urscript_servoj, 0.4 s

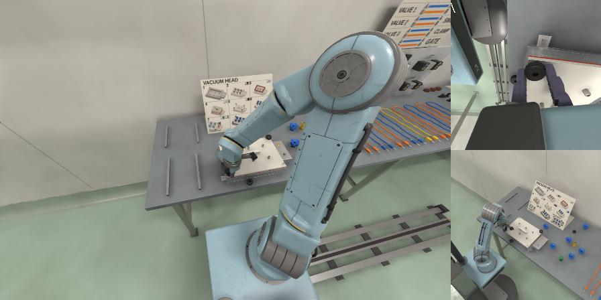R joints 39 20 61 142 -44 38 -70, 349 70 78, 0 0 -100, 94 35 0, 29. Torso joints 500. Base. Camera 16 168 625, 65 -14 -75, -21 -98 0
servoj([0.6731, 0.3516, 1.0640, 2.4782, -0.7637, 0.6553, -1.2155])
rq_move(153)
set_torso([0.500])
set_base([0.000, 0.000, 0.0000])

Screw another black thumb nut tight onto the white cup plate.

servoj([0.4483, 0.2784, 0.8269, 2.4743, -0.5817, 0.5927, -0.4824])
rq_move(188)
